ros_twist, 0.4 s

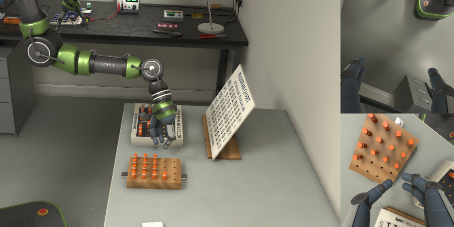R 466 -485 92, 0 1 -100, -21 98 1, 19, tips 0 -18 146, 12 18 147, -12 17 147. L 442 593 138, 0 0 -100, -100 0 0, 126, tips 0 75 145, 12 -74 147, -12 -74 147. Base. Camera -85 -1660 895, 39 79 -47, 91 -41 5

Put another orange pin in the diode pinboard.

right_twist: {linear: {x: -0.053, y: -0.185, z: -0.029}, angular: {x: 0.00, y: 0.00, z: 0.00}}
right_gripper: {position: 0.018}
right_thumb: {thumb_x: 0.000, thumb_y: 0.000, thumb_z: 0.000}
right_index: {index_x: 0.000, index_y: 0.000, index_z: 0.000}
right_middle: {middle_x: 0.000, middle_y: 0.000, middle_z: 0.000}
left_twist: {linear: {x: 0.000, y: 0.000, z: 0.000}, angular: {x: 0.00, y: 0.00, z: 0.00}}
left_gripper: {position: 0.126}
left_thumb: {thumb_x: 0.000, thumb_y: 0.000, thumb_z: 0.000}
left_index: {index_x: 0.000, index_y: 0.000, index_z: 0.000}
left_middle: {middle_x: 0.000, middle_y: 0.000, middle_z: 0.000}
cmd_vel: {linear: {x: 0.000, y: 0.000}, angular: {z: 0.000}}
